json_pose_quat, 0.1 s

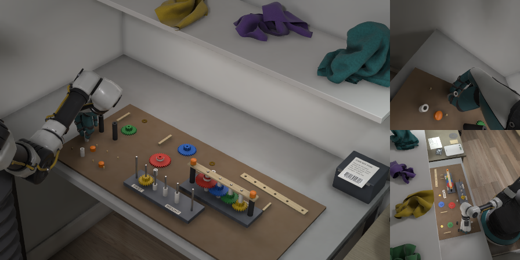R 574 -26 38, 0 0 -100, 35 94 0, 6, tips 16 37 124, 21 57 125, 4 58 125, -13 53 122, -28 55 109. Base. Camera -702 -1038 1263, 72 36 -60, 48 -88 5
{"arm": {"position": [0.574, -0.026, 0.038], "rotation": [0.001, -0.177, -0.984, 0.001], "gripper": 0.006, "thumb": [0.016, 0.037, 0.124], "index": [0.021, 0.057, 0.125], "middle": [0.004, 0.058, 0.125], "ring": [-0.013, 0.053, 0.122], "little": [-0.028, 0.055, 0.109]}, "base": [0.000, 0.000, 0.000]}

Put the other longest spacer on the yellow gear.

{"arm": {"position": [0.574, -0.026, 0.039], "gripper": 0.000, "thumb": [0.016, 0.041, 0.122], "index": [0.021, 0.056, 0.125], "middle": [0.004, 0.056, 0.124], "ring": [-0.013, 0.052, 0.122]}}
